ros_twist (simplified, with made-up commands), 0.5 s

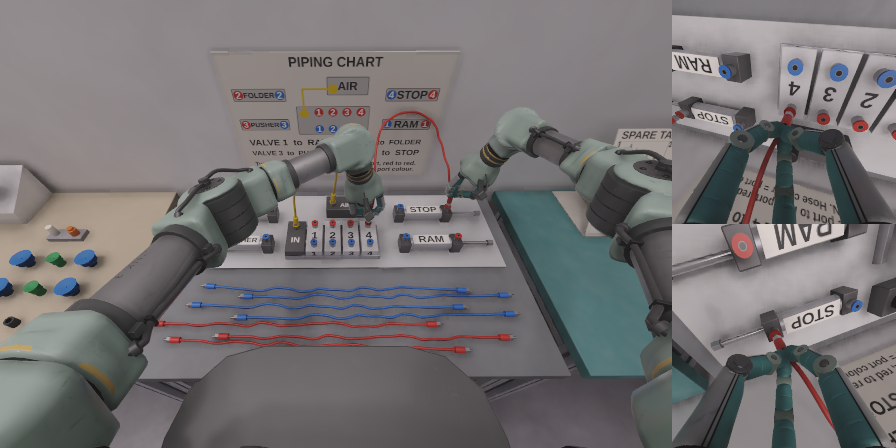R 677 -332 115, 20 21 -96, 68 68 29, 0, tips 0 -2 143, 7 4 148, -7 4 148. L 613 -88 113, 15 -22 -96, -56 78 -27, 0, tips 0 3 142, 7 -3 147, -7 -3 146. Base. Head 0 50. Camera 103 -2 672, 64 0 -77, 0 -100 0

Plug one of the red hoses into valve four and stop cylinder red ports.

right_twist: {linear: {x: 0.000, y: -0.002, z: 0.000}, angular: {x: -0.01, y: 0.01, z: 0.00}}
right_gripper: {position: 0.042}
right_thumb: {thumb_x: 0.000, thumb_y: 0.000, thumb_z: 0.000}
right_index: {index_x: 0.000, index_y: 0.000, index_z: 0.000}
right_middle: {middle_x: 0.000, middle_y: 0.000, middle_z: 0.000}
left_twist: {linear: {x: 0.000, y: 0.000, z: 0.000}, angular: {x: 0.00, y: 0.00, z: 0.00}}
left_gripper: {position: 0.037}
left_thumb: {thumb_x: 0.000, thumb_y: 0.000, thumb_z: 0.000}
left_index: {index_x: 0.000, index_y: 0.000, index_z: 0.000}
left_middle: {middle_x: 0.000, middle_y: 0.000, middle_z: 0.000}
cmd_vel: {linear: {x: 0.000, y: 0.000}, angular: {z: 0.000}}
head: {pan: 0.00, tilt: 0.00}
